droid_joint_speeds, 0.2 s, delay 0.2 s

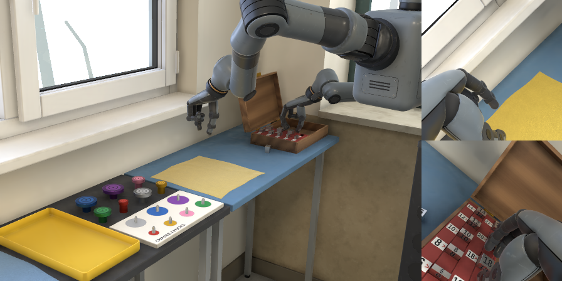R joints 6 51 -38 119 14 -57 48, 520 -198 66, 6 1 -100, 99 16 6, 30, tips 17 22 124, 25 68 124, 6 68 124, -13 40 66. L joints 87 95 -121 129 27 -37 89, 520 292 159, 1 0 -100, -100 0 -1, 19, tips 16 -22 124, 26 -71 125, 6 -44 75, -13 -40 67. Torso joints 659. Base. Camera -543 1459 618, 63 -71 -30, -74 -67 3

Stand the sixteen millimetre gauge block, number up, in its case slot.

[0.38, -0.29, -0.37, -0.07, 0.01, -0.23, -0.03, 0.71, 0.000, 0.000, 0.000, 0.000, 0.000, 0.000, 0.000, 0.000, 0.000, 0.000, 0.000, 0.000, 0.01, 0.00, 0.00, 0.01, 0.01, -0.02, 0.00, 0.81, 0.000, 0.000, 0.000, 0.000, 0.000, 0.000, 0.000, 0.000, 0.000, 0.000, 0.000, 0.000, -0.001, 0.000, 0.000, 0.00]
